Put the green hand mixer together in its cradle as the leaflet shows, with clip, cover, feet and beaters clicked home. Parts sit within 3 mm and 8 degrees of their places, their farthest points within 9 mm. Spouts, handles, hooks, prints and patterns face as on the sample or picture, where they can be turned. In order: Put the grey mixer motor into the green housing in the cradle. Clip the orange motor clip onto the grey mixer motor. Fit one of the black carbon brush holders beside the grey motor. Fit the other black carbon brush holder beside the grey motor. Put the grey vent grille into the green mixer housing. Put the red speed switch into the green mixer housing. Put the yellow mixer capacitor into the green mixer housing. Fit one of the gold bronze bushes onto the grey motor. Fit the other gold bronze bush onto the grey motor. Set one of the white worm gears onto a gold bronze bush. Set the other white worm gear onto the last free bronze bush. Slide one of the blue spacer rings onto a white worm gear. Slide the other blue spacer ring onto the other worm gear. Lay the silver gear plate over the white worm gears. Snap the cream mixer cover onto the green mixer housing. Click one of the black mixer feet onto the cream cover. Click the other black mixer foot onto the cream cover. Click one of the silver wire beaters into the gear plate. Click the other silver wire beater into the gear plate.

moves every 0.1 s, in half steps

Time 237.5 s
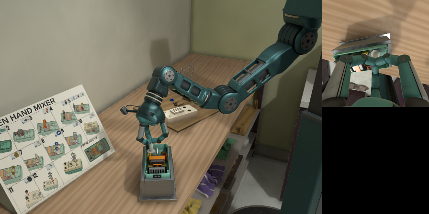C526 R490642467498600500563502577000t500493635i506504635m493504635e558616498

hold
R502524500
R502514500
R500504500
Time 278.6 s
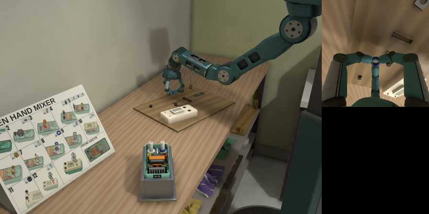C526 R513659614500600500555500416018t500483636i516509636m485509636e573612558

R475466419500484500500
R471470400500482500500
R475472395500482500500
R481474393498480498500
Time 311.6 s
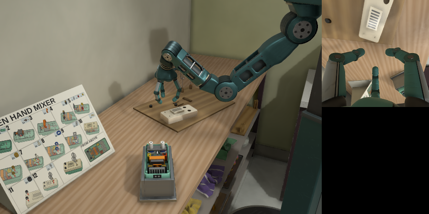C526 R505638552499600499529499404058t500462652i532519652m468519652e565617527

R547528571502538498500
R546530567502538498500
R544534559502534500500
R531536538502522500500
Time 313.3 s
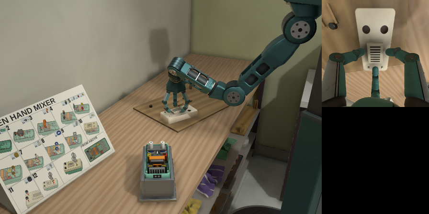C526 R516658566500600500501500400059t500462652i532519652m468519652e576624532

R500514500
hold
hold
Rt500502500i498499500m502499500
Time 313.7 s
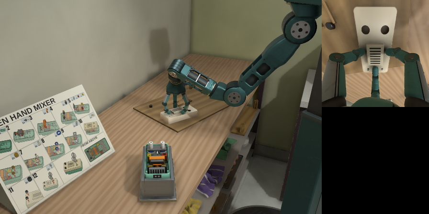C526 R516660566500600500501500400059t500462652i532519652m468519652e576625532

Rt500508500i493496500m507496500
Rt500502500i499500500m501500500
Rt500507498i490494497m510494497
Rt500516494i479488491m521488491
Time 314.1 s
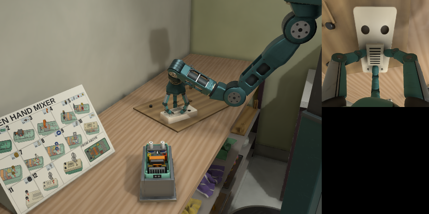C526 R516660566500600500501500400045t500468651i526515651m474515651e576625532

Rt500526489i468482483m531482483
Rt500525490i470483484m528484485
Rm526485485
R500496500
R500486500
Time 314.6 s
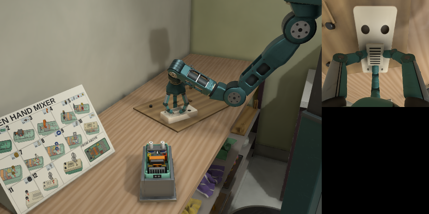C526 R516660566500600500501500400039t500470651i524514651m478513650e576625532

R500474500
R500466500
R500466500
R500478500
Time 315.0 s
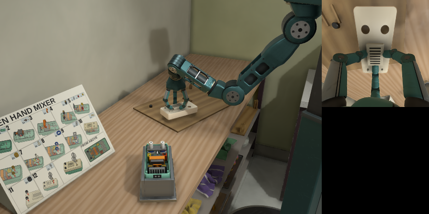C526 R516654566500600500501500400039t500470651i524514651m478513650e574624532

hold
Ri472482483m525485486
Ri472482483
R500498500i472482483
R500488500i472482483
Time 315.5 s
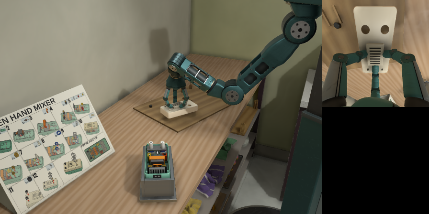C526 R516653566500600500501500400039t500470651i524514651m478513650e574623532

R500478500i472482483
R498468498i472482483
R493464492500498500500t500524489i472482483
R476458467500488500500i472481483m525485486
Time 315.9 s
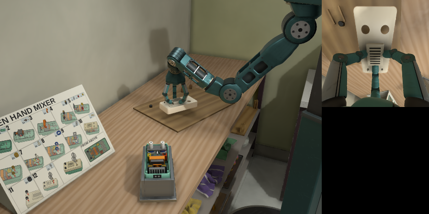C526 R515646565499600500502500400039t500470651i524514651m478513650e572621533

R458456441500480498500i472481483m525485486
R447456419500474500500i472481483m525485486
R446460413500474500500i472481483m525485486
R450464409500472500500i472481483m525485486
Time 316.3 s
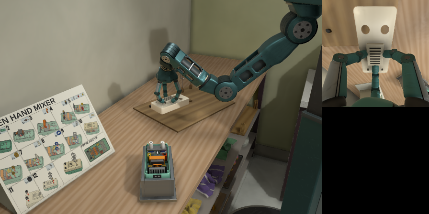C526 R504638549500600500520500402039t500470651i524514651m478513650e564616526

R454464407500472500500i472481483m525485486
R458468405500472500500i472481483m525485486
R462472402500474500500i472481483m525485486
R467476398500474500500i473481483m525485486
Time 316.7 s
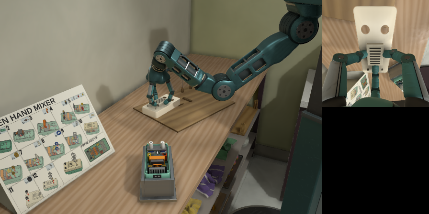C526 R497632531500600501537501407039t500470651i524514651m478513650e558611516

R471478396500472500500i473480483m525485486
R477482395500472500500i473480483m525485486
R481484395500474502500i473480483m525485486
R485486393500474502500i473480483m525485486
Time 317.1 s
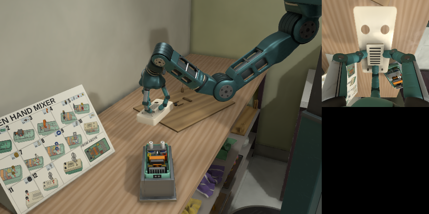C526 R491628507500600502556502417039t500470651i524514651m478513650e556606505

R489488392500474500500i473480483m524485486
R495492390500474500500i473480483m524485486
R499494392500474500500i473480483m524485486
R503498392500474500500i473480483m524485486
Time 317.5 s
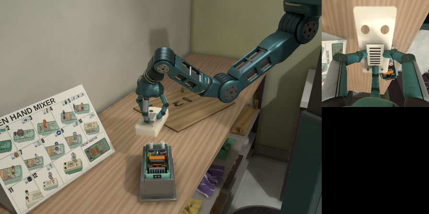C526 R490626484500600502571502430039t500470651i524514651m478513650e556602493

R507500391500474500500i473480483m524485486
R513504393500474500500i473479483m524485486
R519506393500474500500i473479483m524485486
R523510396498476500500i473479482m524485486
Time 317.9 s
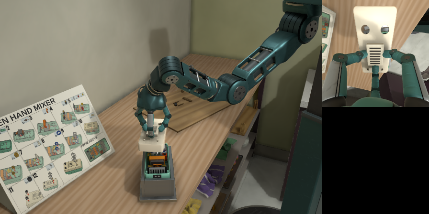C526 R492627464500600503582502442039t500470651i524514651m478513650e559598482

R524512404498478500500i473479482m524485486
R518518439500484500500i473479482m524485486
R508520473i473479482
R502522498i473479482
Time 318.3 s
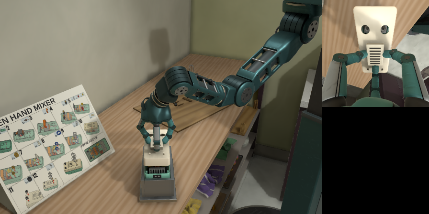C526 R496631450499600503588502452039t500470651i524514651m478513650e562597476

R500518502i473479482
R500510502i473479483m524485487
Ri473479483m524485487
Ri473479482m524485487
